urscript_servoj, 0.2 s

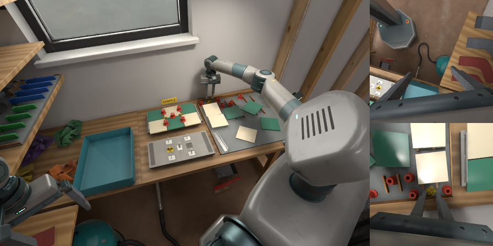R joints 86 40 -84 48 -94 90 -130, 763 -473 72, 0 0 -100, 67 74 0, 32. L joints -4 120 16 112 121 -88 27, 435 479 315, 0 0 -100, 0 100 0, 128. Torso joints 607. Base. Camera 88 289 817, 56 -43 -70, -65 -75 -6
servoj([1.5052, 0.6933, -1.4700, 0.8374, -1.6492, 1.5728, -2.2617]) # right
rq_move(192) # right
servoj([-0.0763, 2.0900, 0.2808, 1.9589, 2.1179, -1.5373, 0.4712]) # left
rq_move(0) # left
set_torso([0.607])
set_base([0.000, 0.000, 0.0000])

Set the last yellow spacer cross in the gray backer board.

servoj([1.4878, 0.6893, -1.4707, 0.8274, -1.6509, 1.5546, -2.2675]) # right
